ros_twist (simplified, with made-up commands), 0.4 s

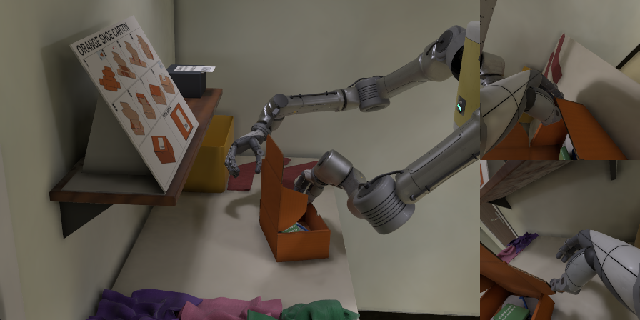R 657 -293 159, -13 78 -62, 99 16 0, 47, tips 14 20 134, 25 82 135, 6 82 135, -11 84 131. L 492 -257 61, 42 -13 -90, 4 99 -13, 3, tips 17 -41 134, 25 -62 135, 5 -60 136, -11 -59 131. Base. Camera 673 1338 803, 0 -94 -35, -100 -1 1

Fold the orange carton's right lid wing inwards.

right_twist: {linear: {x: -0.086, y: 0.025, z: 0.008}, angular: {x: 0.00, y: 0.00, z: 0.00}}
right_gripper: {position: 0.048}
right_thumb: {thumb_x: -0.001, thumb_y: -0.001, thumb_z: 0.003}
right_index: {index_x: 0.000, index_y: 0.000, index_z: 0.000}
right_middle: {middle_x: 0.000, middle_y: 0.000, middle_z: 0.000}
right_ring: {ring_x: 0.000, ring_y: 0.000, ring_z: 0.000}
left_twist: {linear: {x: 0.000, y: 0.000, z: 0.000}, angular: {x: 0.00, y: 0.00, z: 0.00}}
left_gripper: {position: 0.000}
left_thumb: {thumb_x: 0.000, thumb_y: 0.000, thumb_z: 0.000}
left_index: {index_x: 0.000, index_y: 0.000, index_z: 0.000}
left_middle: {middle_x: 0.000, middle_y: 0.000, middle_z: 0.000}
left_ring: {ring_x: 0.000, ring_y: 0.000, ring_z: 0.000}
cmd_vel: {linear: {x: 0.000, y: 0.000}, angular: {z: 0.000}}
